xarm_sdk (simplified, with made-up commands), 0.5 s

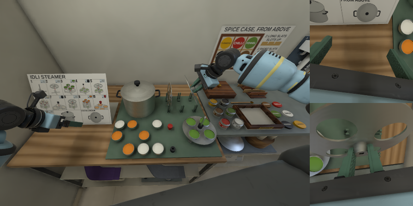R 594 -332 202, 34 26 -91, 93 4 36, 24. L 530 304 163, 46 -22 -86, -43 -90 0, 110. Base. Head -12 45. Camera 164 -17 573, 69 -15 -71, -21 -98 0
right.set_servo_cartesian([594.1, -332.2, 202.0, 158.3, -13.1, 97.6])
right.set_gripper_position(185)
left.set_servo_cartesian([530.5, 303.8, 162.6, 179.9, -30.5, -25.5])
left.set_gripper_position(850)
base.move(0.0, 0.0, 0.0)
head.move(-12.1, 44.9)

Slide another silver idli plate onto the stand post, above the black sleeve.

right.set_servo_cartesian([542.5, -315.4, 211.9, 168.6, 16.5, 98.2])
right.set_gripper_position(0)
left.set_servo_cartesian([530.4, 303.9, 162.7, 179.9, -30.5, -25.5])
base.move(-0.2, 0.1, 0.0)
